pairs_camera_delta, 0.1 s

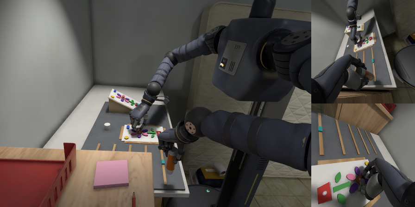R -83 135 923, -8 91 41, -67 26 -70, 3, tips 17 33 107, 19 57 108, 7 44 69, -10 41 61, -21 40 55. L 57 178 603, -9 91 40, 43 40 -81, 22, tips 15 -30 124, 23 -67 125, 6 -67 124, -10 -43 56, -22 -42 51. Base. Camera 531, 9 -91 -40

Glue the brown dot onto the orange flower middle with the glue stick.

R: position x=+0 y=+10 z=+4 rotation rx=+0.3 ry=+0.1 rz=-0.2 grip=-3 thumb thumb_x=+1 thumb_y=+3 thumb_z=-2 index index_x=+0 index_y=-3 index_z=-1 middle middle_x=+0 middle_y=+0 middle_z=+1 ring ring_x=+0 ring_y=+0 ring_z=+0 little little_x=+0 little_y=+0 little_z=+0 | L: position x=+0 y=+0 z=+0 grip=-15 thumb thumb_x=+2 thumb_y=-26 thumb_z=-10 index index_x=-2 index_y=+14 index_z=-4 middle middle_x=+0 middle_y=+13 middle_z=-5 ring ring_x=+0 ring_y=+0 ring_z=+0 little little_x=+0 little_y=+0 little_z=+0 | base forward=+0 left=+0 turn_left=+0.0
